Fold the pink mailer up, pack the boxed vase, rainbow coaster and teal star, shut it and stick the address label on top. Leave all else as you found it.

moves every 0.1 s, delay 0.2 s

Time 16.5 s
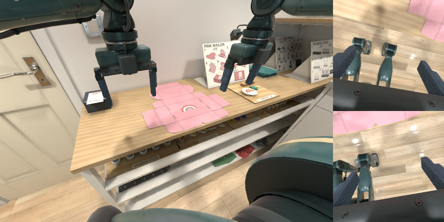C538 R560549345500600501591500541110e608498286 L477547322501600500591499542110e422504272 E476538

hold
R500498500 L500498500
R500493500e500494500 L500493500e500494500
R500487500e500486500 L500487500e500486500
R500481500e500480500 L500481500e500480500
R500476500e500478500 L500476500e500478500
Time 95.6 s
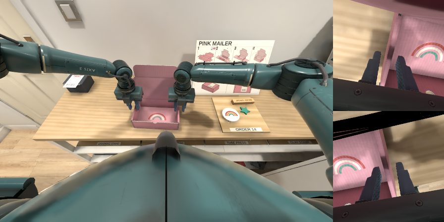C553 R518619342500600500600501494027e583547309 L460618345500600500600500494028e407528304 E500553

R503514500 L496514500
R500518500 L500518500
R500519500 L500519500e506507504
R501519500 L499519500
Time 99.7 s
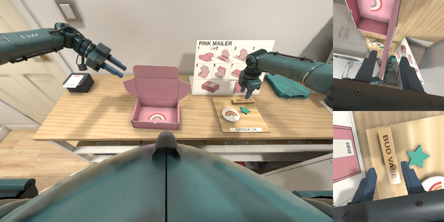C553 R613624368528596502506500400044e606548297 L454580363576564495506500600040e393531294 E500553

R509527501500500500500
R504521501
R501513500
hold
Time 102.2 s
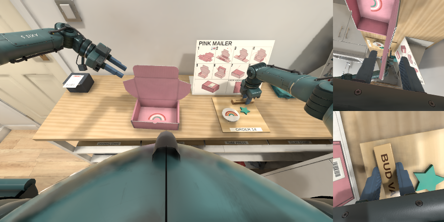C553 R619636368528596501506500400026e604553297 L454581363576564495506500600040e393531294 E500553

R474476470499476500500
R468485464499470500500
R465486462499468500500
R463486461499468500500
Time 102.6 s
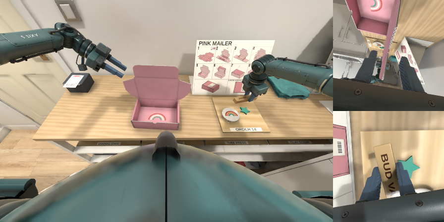C553 R610621359527596509532500405026e619543285 L454580363576564495506500600040e393531294 E500553

R461486461500468500500
R456489468500471500500
R451492478499475500500e500495501
R443495490499480500500e489496519
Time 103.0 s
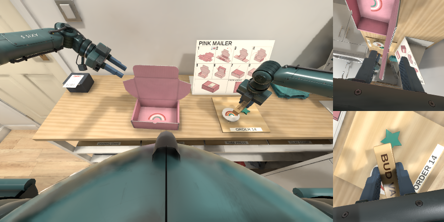C553 R594615343520596520571500429026e626541274 L454580363576564495506500600040e393531295 E500553

R438498500499484500500e479500532
R436500505500486500500e473503537
R436501506500487500500e468503538
R437500506500488500500e465504536
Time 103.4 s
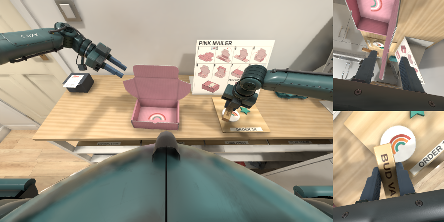C553 R570613340514596524588499452026e618540286 L454580363576564495506500600040e393531294 E500553

R436500507500488501500e460504535
R437501507500487500500e458504532
R436500507500487500500e454502530
R436499507500487500500
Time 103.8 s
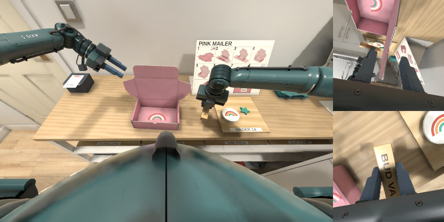C553 R542614343509596526595500468026e601542301 L454581363576564495506500600040e393531294 E500553

R436500507500488500500
R441508507500489501500
R449517508501490501500e455511512
R468515506501493501500
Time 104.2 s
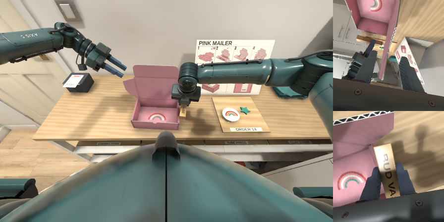C553 R515614346505596527599499486026e580544311 L454580363576564495506500600040e393531294 E500553

R488506503
hold
R501500500500500500500
R501501500
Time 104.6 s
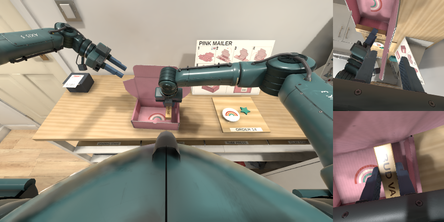C553 R504619348502596528600500494026e573547312 L454580363576564495506500600040e393531294 E500553

R500513500
R501528500
R500538500
R500538501
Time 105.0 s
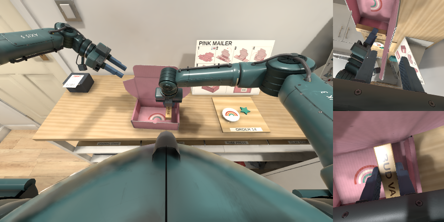C553 R504622348502596528600500494026e572550312 L454580363576564495506500600040e393531295 E500553

R500529502
R500517505500500500516
R500507505
R500503502
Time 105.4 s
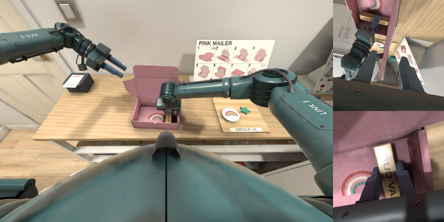C553 R504636348502596528600500494026e569557311 L454580363576564495506500600040e393531294 E500553

hold
hold
hold
R500475495494500501500e504482504
R502450489488500501540
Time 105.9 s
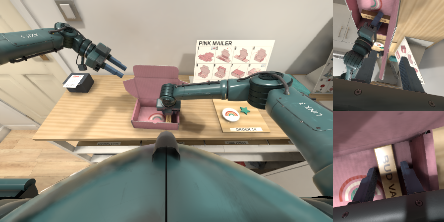C553 R504638349502596528600499494042e569557310 L454580363576564495506500600040e393531294 E500553

R510441485486500501540
R521450481486500500540
R538469481491500500540
R553487482496500500540
